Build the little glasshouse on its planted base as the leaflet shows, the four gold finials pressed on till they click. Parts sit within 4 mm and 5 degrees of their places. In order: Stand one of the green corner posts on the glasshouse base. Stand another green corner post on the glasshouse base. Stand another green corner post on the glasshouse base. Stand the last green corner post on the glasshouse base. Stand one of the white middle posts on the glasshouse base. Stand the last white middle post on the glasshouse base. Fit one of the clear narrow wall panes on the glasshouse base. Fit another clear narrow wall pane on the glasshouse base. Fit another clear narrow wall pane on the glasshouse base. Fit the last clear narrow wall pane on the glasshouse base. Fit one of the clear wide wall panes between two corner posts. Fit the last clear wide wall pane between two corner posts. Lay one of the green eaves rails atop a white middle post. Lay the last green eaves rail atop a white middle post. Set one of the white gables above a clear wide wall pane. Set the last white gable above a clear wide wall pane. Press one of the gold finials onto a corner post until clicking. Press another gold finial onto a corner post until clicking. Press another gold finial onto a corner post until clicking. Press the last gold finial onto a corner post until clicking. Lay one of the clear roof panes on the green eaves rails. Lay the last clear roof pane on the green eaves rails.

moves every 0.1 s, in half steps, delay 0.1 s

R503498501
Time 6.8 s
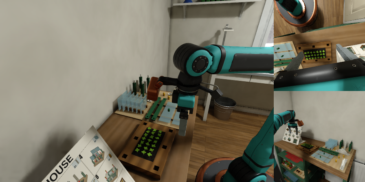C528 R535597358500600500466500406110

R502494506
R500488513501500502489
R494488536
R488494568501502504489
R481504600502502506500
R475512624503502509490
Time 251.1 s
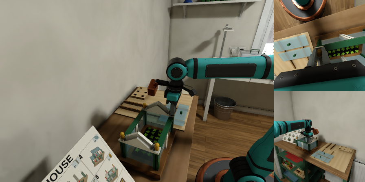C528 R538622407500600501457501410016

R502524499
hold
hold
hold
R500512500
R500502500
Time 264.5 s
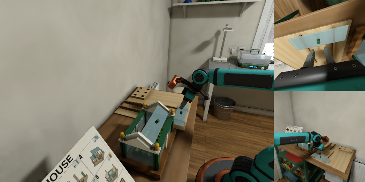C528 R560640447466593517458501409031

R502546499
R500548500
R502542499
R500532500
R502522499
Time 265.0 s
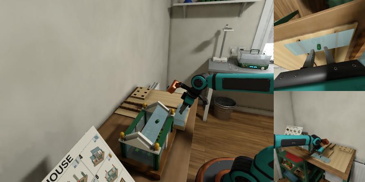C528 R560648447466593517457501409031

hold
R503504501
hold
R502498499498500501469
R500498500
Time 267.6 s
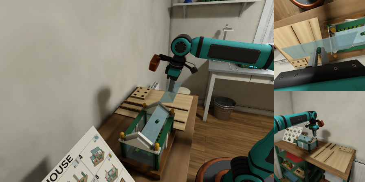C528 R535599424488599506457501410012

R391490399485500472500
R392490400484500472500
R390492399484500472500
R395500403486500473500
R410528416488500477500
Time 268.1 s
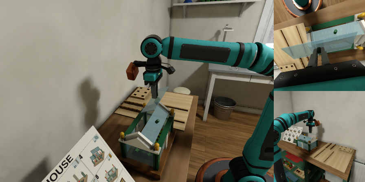C528 R513596404508600497457500410012

R433558434491500482500
R460568462
R482558481496500495500
R495534493
hold
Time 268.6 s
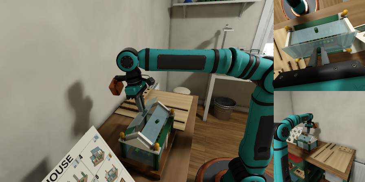C528 R499606392520597491457501410012

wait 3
R503498501
hold
R503498503
hold
hold
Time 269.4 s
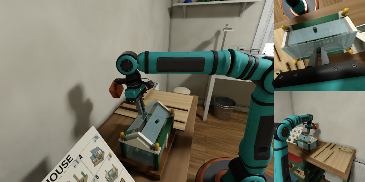C528 R499608392520597491457500410012

hold
hold
R503506501
R503514501501500502500
R503522501
R504524501
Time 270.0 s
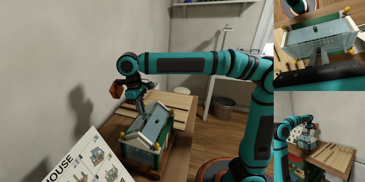C528 R499610392520598491457500410012

R504524501
R503524501
R503520501
R503514501
hold
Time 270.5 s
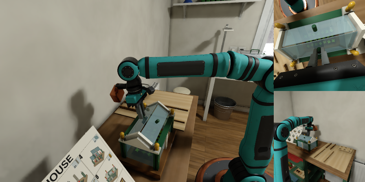C528 R499615392520598491457500410012

R502502499
hold
hold
hold
R503498501500500500514
hold
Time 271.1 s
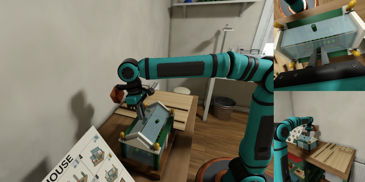C528 R499616392520598491457500410013

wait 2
R503496501
R497488503
R493476505
R489450506
R495426504501500502521
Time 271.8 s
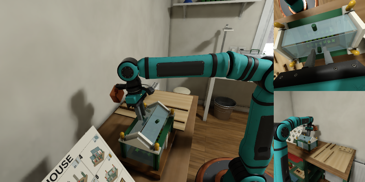C528 R498614392520598491457500410026

R511400496503500508500
R533390486507500512540
R555390476509500518531
R569396468510500522534
R571408468511500522500
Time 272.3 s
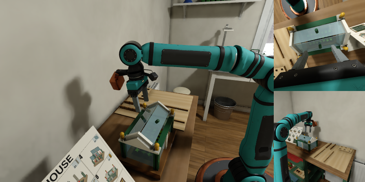C528 R501597391514599493457500410079

R565420469508500520510
R552440478507500517500
R535460485505500511500
R521478493
hold
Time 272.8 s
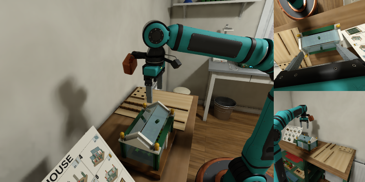C528 R513581385501600500457500410110

hold
hold
hold
hold
hold
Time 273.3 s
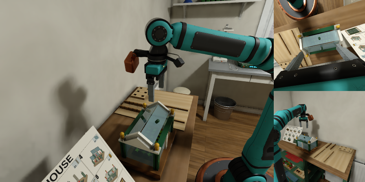C528 R514580385500600500457500410110

hold
hold
hold
hold
hold
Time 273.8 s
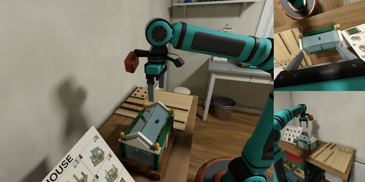C528 R514580385500600500457500410110

done
